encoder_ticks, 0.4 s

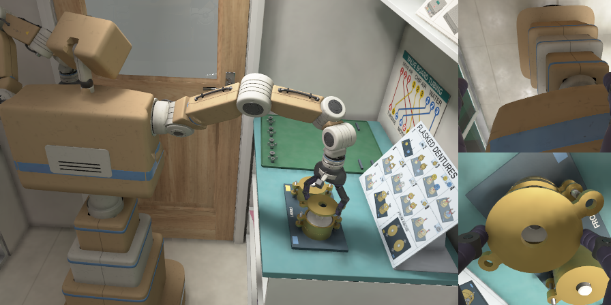R joints 36 135 -98 62 -58 56 -26, -134 -734 126, 0 0 -100, 55 83 0, 84, tips 0 -51 146, 0 50 147. L joints 139 19 -80 140 -65 46 -45, 185 129 172, 0 0 -100, 0 -100 0, 126, tips 0 75 146, 0 -74 147. Torso joints 432. Base. Camera -1009 -487 895, 82 4 -57, 7 -100 4
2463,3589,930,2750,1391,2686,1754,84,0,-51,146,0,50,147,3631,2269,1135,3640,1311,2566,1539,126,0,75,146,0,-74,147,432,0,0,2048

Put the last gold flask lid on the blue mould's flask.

2492,3584,927,2766,1394,2651,1766,69,0,-31,145,0,23,144,3631,2269,1135,3640,1311,2566,1539,126,0,75,146,0,-74,147,432,0,0,2048
